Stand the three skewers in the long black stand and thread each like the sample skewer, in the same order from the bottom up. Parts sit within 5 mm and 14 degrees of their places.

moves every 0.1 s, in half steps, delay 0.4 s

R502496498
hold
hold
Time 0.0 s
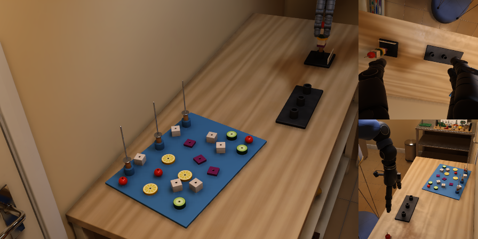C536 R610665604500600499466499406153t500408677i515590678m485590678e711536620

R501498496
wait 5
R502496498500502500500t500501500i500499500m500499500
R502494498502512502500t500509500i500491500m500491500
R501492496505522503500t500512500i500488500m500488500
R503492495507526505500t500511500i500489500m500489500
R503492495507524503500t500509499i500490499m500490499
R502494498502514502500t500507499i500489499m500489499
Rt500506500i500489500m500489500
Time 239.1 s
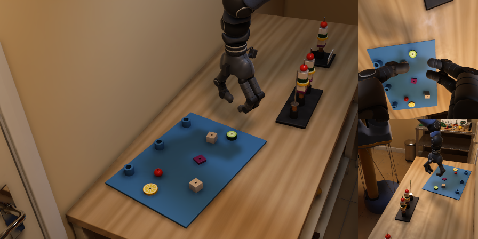C536 R526693524501600500565499424038t500469658i515529660m485529660e602536472

R438536450500508500500
R455538463
R470538474
R485532485
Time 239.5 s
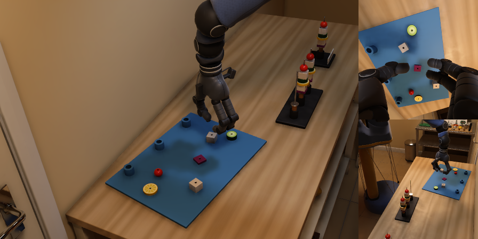C536 R508700511501600499555499417038t500469658i515529660m485529660e593544477

R494524493
R502512498
R502502498
hold
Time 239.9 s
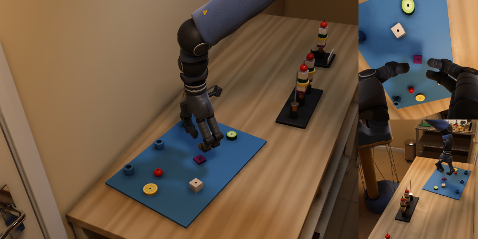C536 R499709504502600499553498415038t500469658i515529660m485529660e584552480

hold
hold
hold
R504496499
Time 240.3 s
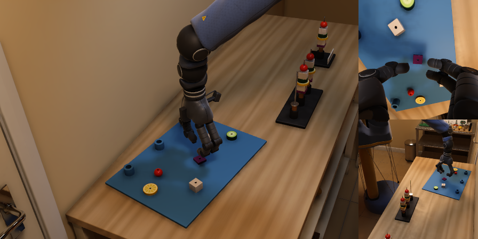C536 R498712504501600499553498415038t500469658i515529660m485529660e583555482

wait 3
R502518498
R502540498500500502500
R502552498
R502550498
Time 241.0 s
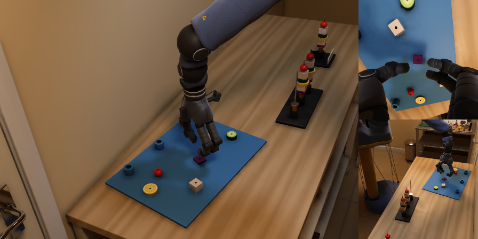C536 R498712504501600499553498415038t500469658i515529660m485529660e583555482

R502538498
R502524498e486528509
R503510497e489516504
hold
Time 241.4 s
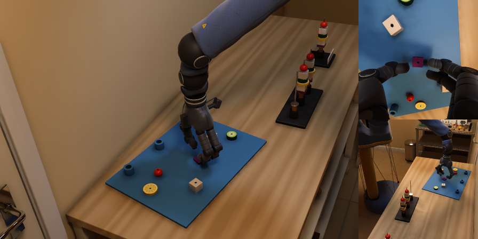C536 R498719504501600499553499415038t500469658i515529660m485529660e582560484

hold
Ri500501500
Rt500506500i500496500m500496500
Ri500495500m500495500
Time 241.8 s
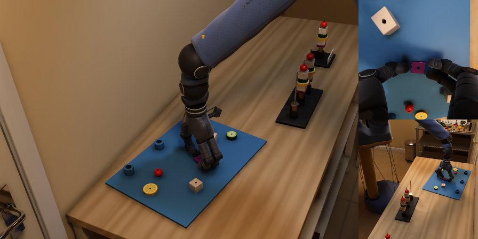C536 R498726504501600499553499415038t500469658i515529660m485529660e580564486

hold
R502498498i500495500m500495500
Rt500497500i500495500m500495500
Ri500500501m500501500
Rt500500499i500500499m500500499
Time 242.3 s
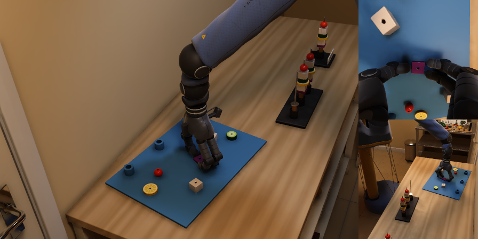C536 R498726504500600499553499415031t500473658i515526660m485527660e580564486

Ri500501500m500501500
Rt500503500i500499500m500498500
hold
Ri500498500
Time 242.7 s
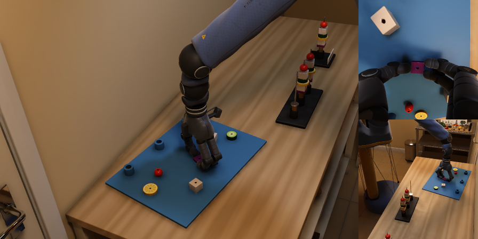C536 R498726503500600499553499415028t500472658i515522660m485523660e580564486

Rt500502500m500498500
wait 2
R502496498i500498499
R502492498
R502486498
R503482497
R503476497
R502472500
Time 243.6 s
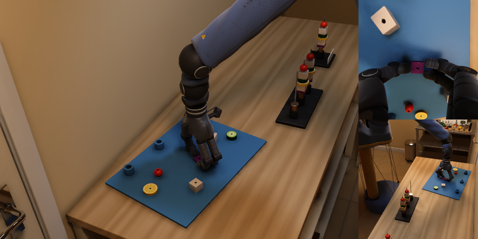C536 R498726504500600499553499415026t500474658i515522660m485523660e580564486

R502464500
R504456499
R511446504500498500500
R525440511500496500500
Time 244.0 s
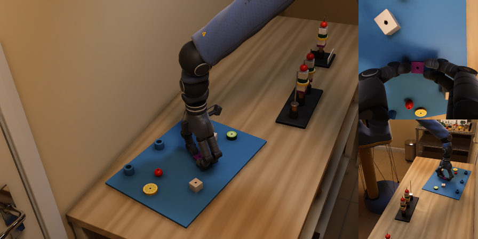C536 R498723503500600499553499415026t500474658i515522659m485522660e581562485

R551442526500492500500
R574448541500486500500
R586452549500484500500e542456479
R586454549500482500500e538458478
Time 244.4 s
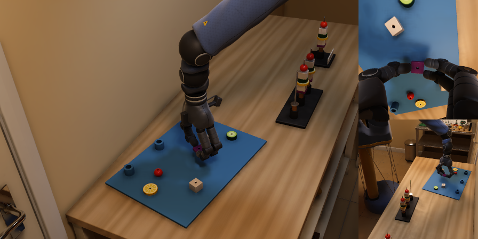C536 R499715504500600499554499416026t500474658i515522659m485522660e584556483

R586454549500482500500e538462478
R586454549500484498500
R587454551500484498500
R586454549500484500500
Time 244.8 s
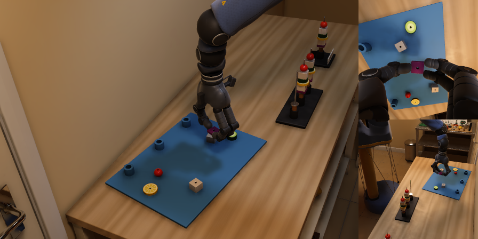C536 R512704512500600499561499421026t500474658i515522659m485522660e594546478

R588454549502482500500t500503499i500498500m500498499
R589452551502482500500
R586454549500484500500
R584454550500484500500
